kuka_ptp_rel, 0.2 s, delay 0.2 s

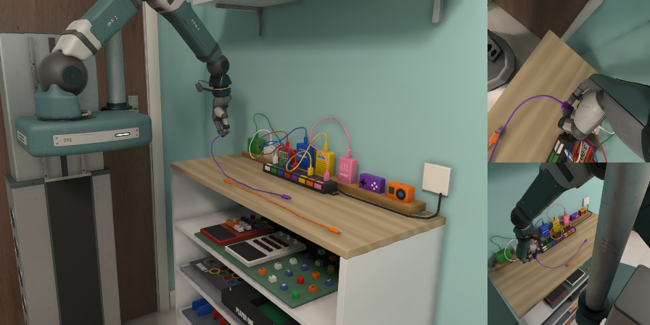R joints -99 38 97 35 -66, -1 527 120, 56 -1 -83, -79 30 -54, 4, tips 18 33 106, 18 60 108, 7 45 63. Torso joints 712. Base. Camera 1176 -270 376, -78 58 -24, 59 80 1

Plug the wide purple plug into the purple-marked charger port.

PTP_REL {A1 1.01, A2 -1.94, A3 2.91, A4 -3.87, A5 6.60}
GRIP(0.0)
